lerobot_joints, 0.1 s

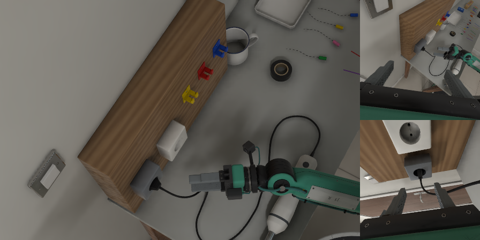R joints -9 -4 -15 116 -147 23 -128, 564 -45 151, 90 44 -1, -1 0 -100, 60. L joints 56 47 -25 103 -82 87 -21, 605 239 414, 24 -72 -65, -93 -37 6, 110. Torso joints 717. Camera 308 306 1560, 23 -32 -92, -91 -39 -9
{"right_j1.pos": -9.3, "right_j2.pos": -4.2, "right_j3.pos": -14.8, "right_j4.pos": 115.6, "right_j5.pos": -146.6, "right_j6.pos": 22.7, "right_j7.pos": -127.8, "right_grip.pos": 55, "left_j1.pos": 55.9, "left_j2.pos": 47.4, "left_j3.pos": -24.8, "left_j4.pos": 103.4, "left_j5.pos": -82.2, "left_j6.pos": 87.5, "left_j7.pos": -21.4, "left_grip.pos": 100, "t1.pos": 717.3}

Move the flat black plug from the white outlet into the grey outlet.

{"done": true}
